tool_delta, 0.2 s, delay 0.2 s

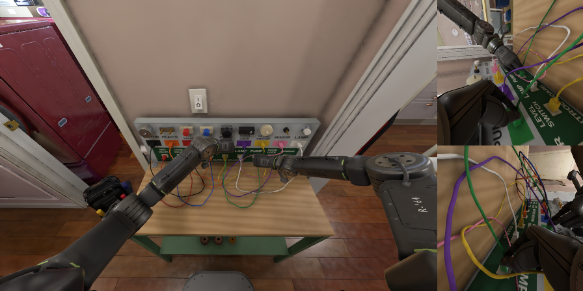R 201 599 493, 1 65 76, -100 1 1, 0, tips 15 31 105, 14 43 106, 5 37 54, -8 34 49, -18 33 44. L 38 500 497, 1 64 77, -100 0 2, 0, tips 17 -31 105, 15 -46 106, 6 -37 55, -8 -34 49, -18 -34 45. Base. Head 0 45. Camera 1463, 0 70 71, 100 0 0

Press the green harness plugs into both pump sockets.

R506499490500500500527t498478500i498527500m500499508r500500505l500500504 L507501489500500500528t496523500i498476500m500500507r500501505l500500503 B501500501 E501501
